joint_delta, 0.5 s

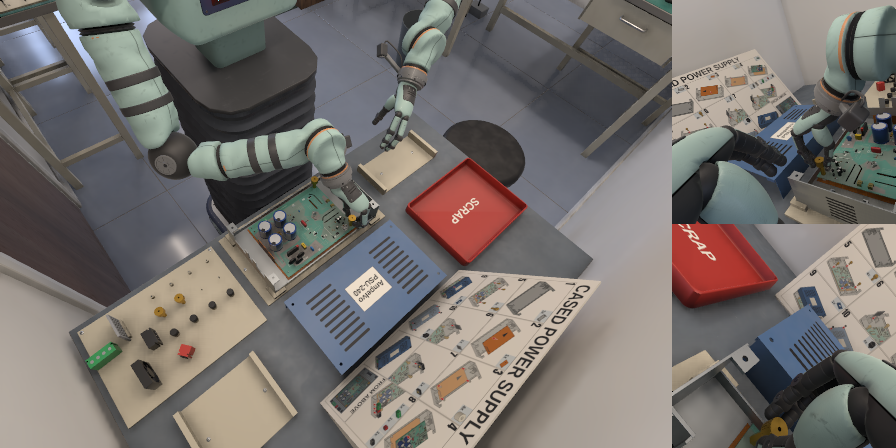R joints 31 13 -44 95 28 -93 76, 468 -23 48, 2 0 -100, 99 10 2, 13, tips 11 25 104, 18 49 106, 3 52 106. L joints 56 74 -83 124 47 -14 65, 380 124 152, -12 -49 -86, -83 53 -19, 78, tips 12 6 104, 18 -84 105, 3 -85 106. Torso joints 323. Base. Camera 699 -352 731, -31 37 -88, 65 75 8

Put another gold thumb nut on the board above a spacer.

R461568575639601426437514t501495500i500510499m500507500 L499500503503500497502500t500501500i500499500m500500499 B500500500
